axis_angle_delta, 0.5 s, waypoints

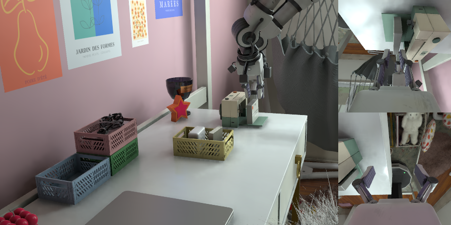R 649 -23 793, 0 0 -100, 0 -100 0, 96. L 627 132 863, -1 -43 -90, 100 0 -2, 25. Camera 354 1350 1151, 41 -87 -27, -91 -41 -5

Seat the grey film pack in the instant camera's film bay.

right position: 0.0 0.0 0.0; rotation: 0.46 -0.88 0.04 0.1
left position: -4.7 0.0 -1.4; rotation: -0.47 -0.76 0.46 9.7
